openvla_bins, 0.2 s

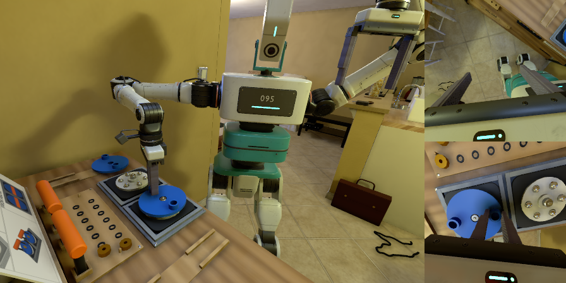R -200 157 673, -7 93 37, -46 -36 81, 30. L 416 -160 540, -7 93 37, -100 -7 0, 128. Base. Camera 1272, 7 -93 -37

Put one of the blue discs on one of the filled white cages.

128 129 128 129 128 128 90 128 128 128 128 128 128 255 128 128 128
